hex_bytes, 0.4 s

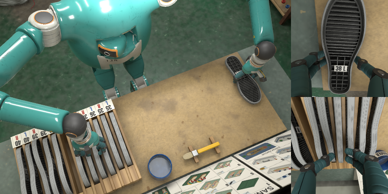R -214 963 172, 4 99 -16, 93 2 36, 25, tips 0 -21 145, 12 21 146, -12 21 146. L 437 1085 534, -1 100 1, -93 -1 -37, 68, tips 0 45 145, 12 -42 146, -12 -39 146. Base. Camera 1118, -2 93 38, 100 2 0

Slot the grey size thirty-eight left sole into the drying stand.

7CFB9F5183A38ED844CA58007F280180080380D8007F28008109705F676D7FA8019A88007D07F28008377F080083E7EF800800800
